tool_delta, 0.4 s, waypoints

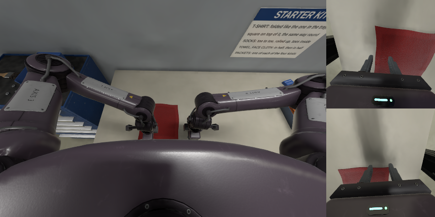R 148 613 160, 0 100 4, -3 4 -100, 47. L -71 629 156, 0 100 4, 3 -4 100, 44. Base. Head 0 63. Camera 715, 0 89 45, 100 0 0

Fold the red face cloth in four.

R421522536500500500500 L565488521500500500500 B500500500 E500500
